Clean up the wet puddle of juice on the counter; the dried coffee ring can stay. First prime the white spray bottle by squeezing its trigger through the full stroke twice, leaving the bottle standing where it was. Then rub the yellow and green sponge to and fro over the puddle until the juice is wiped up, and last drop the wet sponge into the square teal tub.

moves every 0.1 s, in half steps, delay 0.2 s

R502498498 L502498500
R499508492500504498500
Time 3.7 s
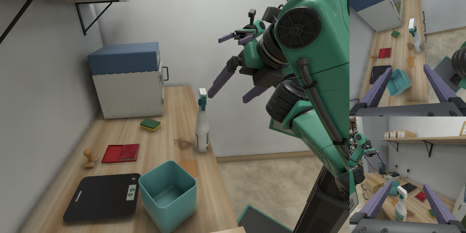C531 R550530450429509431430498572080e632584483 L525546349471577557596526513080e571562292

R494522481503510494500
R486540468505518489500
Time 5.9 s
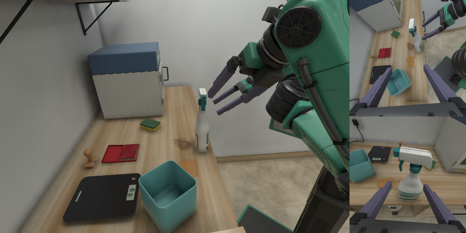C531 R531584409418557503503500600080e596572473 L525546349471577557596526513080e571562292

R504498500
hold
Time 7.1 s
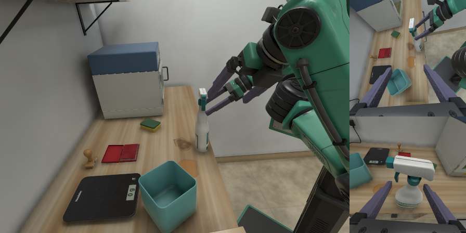C531 R520584410418558503503499600080e595572472 L525546349471577557596526513080e571562292

hold
R500498502
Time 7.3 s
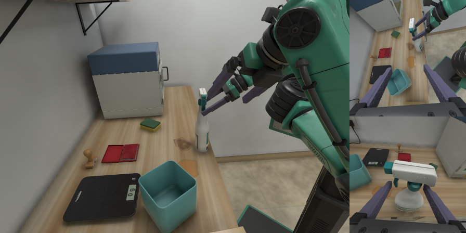C531 R517584410418558503503500600080e594572471 L525546349471577557596526514080e571562292

hold
hold
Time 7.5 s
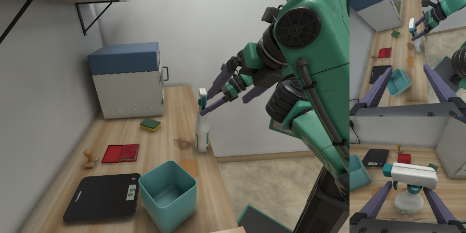C531 R516584410418558503503500600080e594572471 L525546349471577557596526514080e571562292

hold
hold
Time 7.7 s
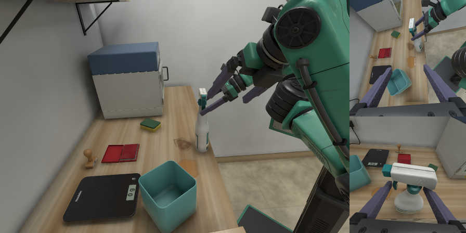C531 R516584410418558503503500600080e594572471 L525546349471577557596526513080e571562292

R502498500500500500460
R504498500500500500460
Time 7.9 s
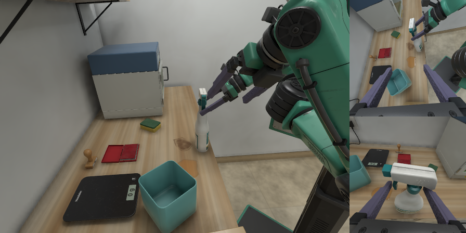C531 R516584410418558503503500600080e594572471 L525546349471577557596526513080e571562292

R504498500500500502460
R504498498498500502490
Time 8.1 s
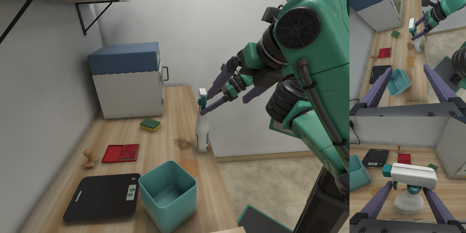C531 R516584410418558503503500600063e594572471 L525546349471577557596526513080e571562292

R502498498500500500490
R502498498500500500490
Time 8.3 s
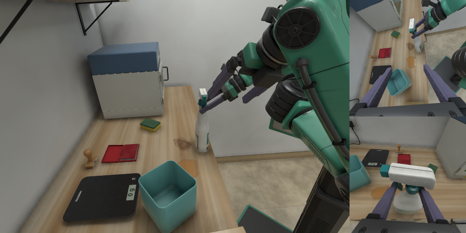C531 R516584410418557503503500600053e594572471 L525546349471577557596526513080e571562292

hold
R504498498
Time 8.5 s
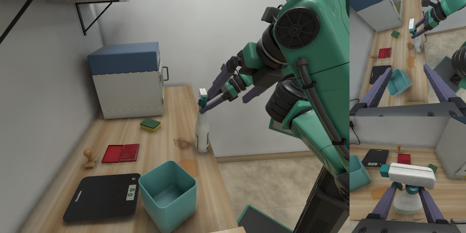C531 R516584410418557503503499600052e594572471 L525546349471577557596526513080e571562293

hold
hold
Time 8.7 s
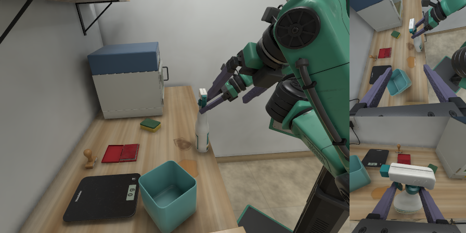C531 R516584410418557503503500600053e594572471 L525546349471577557596526513080e571562293

hold
R504498498498500500520
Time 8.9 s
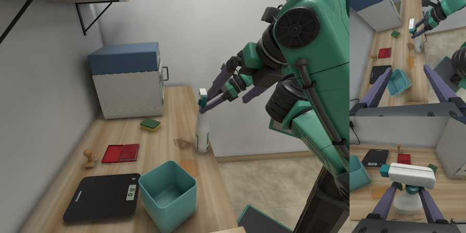C531 R516584410418557503503499600053e594572471 L525546349471577557596526513080e571562293

hold
hold
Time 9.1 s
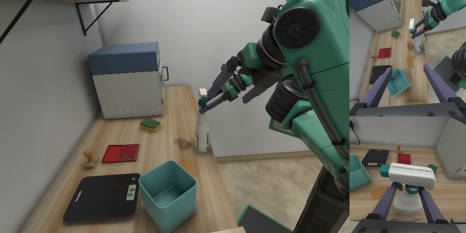C531 R516584410418557503503499600053e594572471 L525546349471577557596526513080e571562293

hold
R502500502500500500462
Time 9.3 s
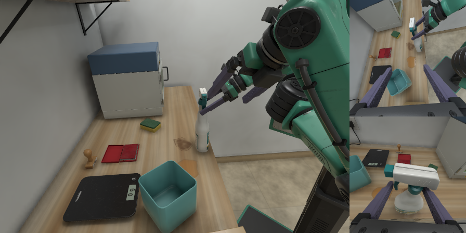C531 R516584410418557503503500600073e594572471 L525546349471577557596526514080e571562292

hold
hold
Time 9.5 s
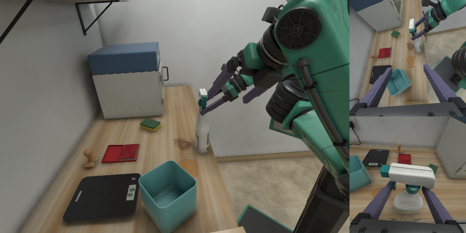C531 R516584410418557503503500600073e594572471 L525546349471577557596526514080e571562292

hold
hold
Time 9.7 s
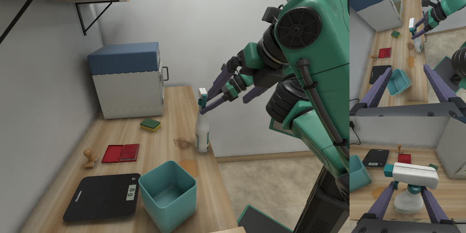C531 R516584410418558503503500600052e594572471 L525546349471577557596526513080e571562292

hold
hold
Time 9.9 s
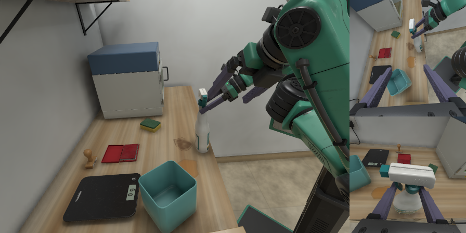C531 R516584410418557503503500600052e594572471 L525546349471577557596526513080e571562292

hold
R502498500500500500528
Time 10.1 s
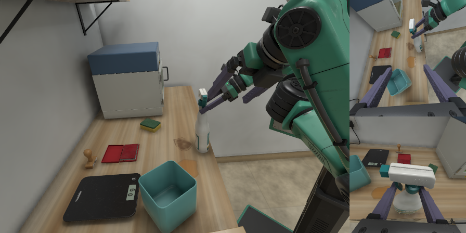C531 R516584410418557503503500600052e594572471 L525546349471577557596526513080e571562292

hold
hold
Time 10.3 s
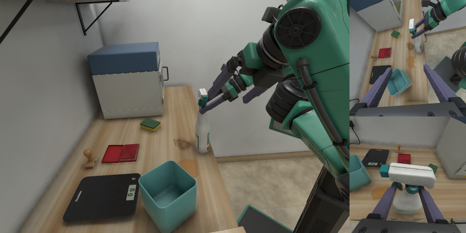C531 R516584410418557503503499600052e594572471 L525546349471577557596526513080e571562292

R504498502
hold
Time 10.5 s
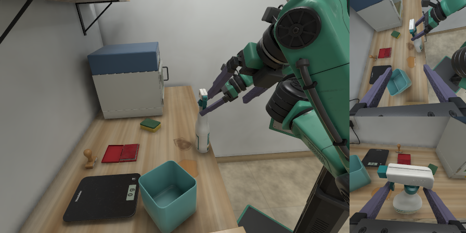C531 R516584410418558503503499600080e593572471 L525546349471577557596526513080e571562292

hold
hold
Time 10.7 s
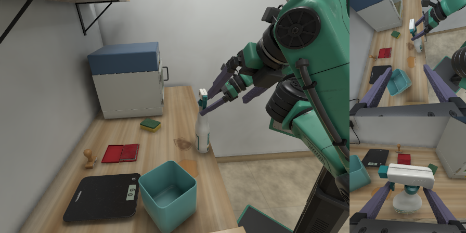C531 R516584410418558503503499600080e594572471 L525546349471577557596526513080e571562292

hold
hold
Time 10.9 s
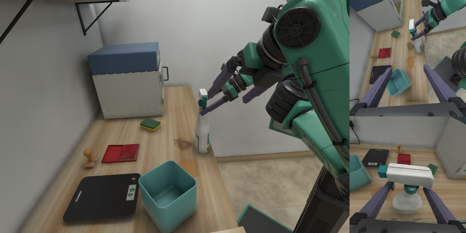C531 R516584410418558503503499600080e594572471 L525546349471577557596526513080e571562293

R515500494
R531500490
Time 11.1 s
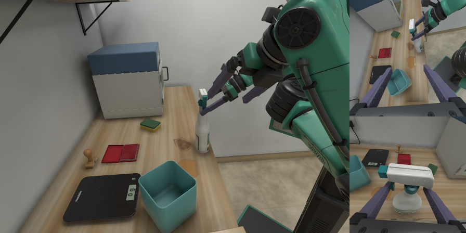C531 R516584410418558503503499600080e594572471 L525546349471577557596526513080e571562293

R546496489
R557492495 L502500502
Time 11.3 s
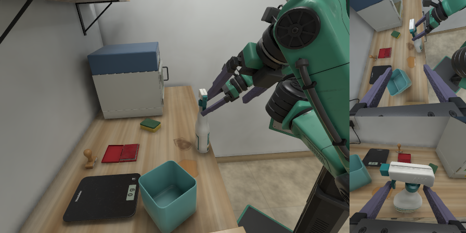C531 R518585409418558503503500600080e594572471 L525546349471577557596526513080e571562292

R564486505e516488518 L490508513500496500500e484506498
R565482516e523470529 L475520527500492498500e472510499
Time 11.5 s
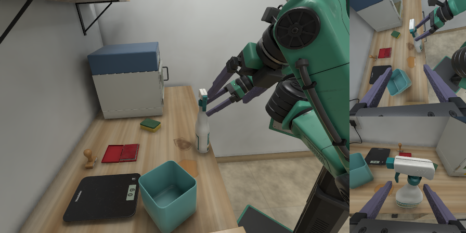C531 R523584408418557503503500600080e594572472 L525546349471577557596526513080e571562292

R557478531e536470538 L454534547500488496500e472504499
R547476542 L437546559501484494500
